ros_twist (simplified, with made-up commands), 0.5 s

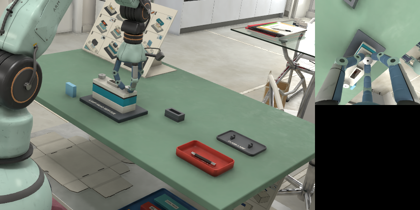R 468 130 83, 1 0 -100, -100 -7 -1, 22, tips 0 -17 148, 16 10 147, -18 10 147. Base. Camera -503 -867 629, 68 61 -40, 70 -71 10

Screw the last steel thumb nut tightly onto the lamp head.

twist: {linear: {x: 0.000, y: 0.000, z: 0.001}, angular: {x: 0.00, y: 0.00, z: -1.08}}
gripper: {position: 0.004}
thumb: {thumb_x: 0.000, thumb_y: 0.014, thumb_z: -0.008}
index: {index_x: -0.022, index_y: -0.013, index_z: -0.012}
middle: {middle_x: 0.025, middle_y: -0.013, middle_z: -0.011}
cmd_vel: {linear: {x: 0.000, y: 0.000}, angular: {z: 0.000}}
